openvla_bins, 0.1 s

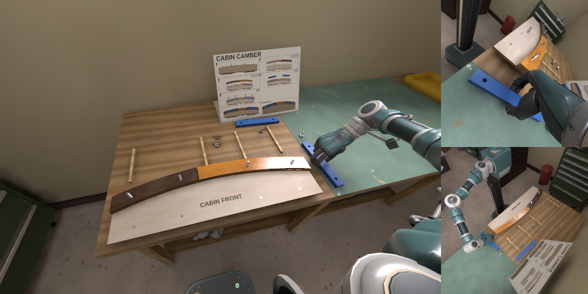R 401 55 668, -2 65 76, -96 21 -20, 37, tips 15 22 124, 24 74 125, 6 74 125, -10 41 66, -21 39 59. Base. Head -13 50. Camera 569, 0 -64 -76

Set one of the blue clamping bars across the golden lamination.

128 128 128 128 128 128 108 128 128 128 128 128 128 128 128 128 128 128 128 128 128 128 128 128 128 128 128
